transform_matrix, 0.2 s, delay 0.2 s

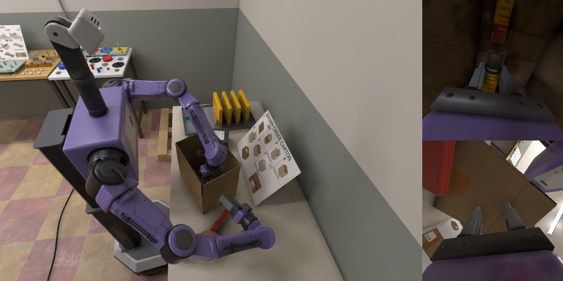R 470 -260 137, -38 92 -12, -68 -19 71, 49. L 412 -139 101, -20 -6 -98, 94 26 -21, 33. Base. Camera 288 -663 961, 18 67 -72, 97 -25 1
right matrix: -0.628 -0.678 -0.382 0.470 -0.351 -0.192 0.917 -0.260 -0.695 0.710 -0.117 0.137; gripper: 0.049
left matrix: -0.262 0.943 -0.204 0.412 0.965 0.256 -0.057 -0.139 -0.002 -0.212 -0.977 0.101; gripper: 0.033
base: 0.000 0.000 0.000

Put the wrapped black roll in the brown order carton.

right matrix: -0.628 -0.678 -0.382 0.469 -0.350 -0.192 0.917 -0.260 -0.695 0.709 -0.117 0.138
left matrix: -0.264 0.944 -0.199 0.400 0.965 0.257 -0.059 -0.142 -0.005 -0.208 -0.978 0.035; gripper: 0.030
base: 0.000 0.000 0.001
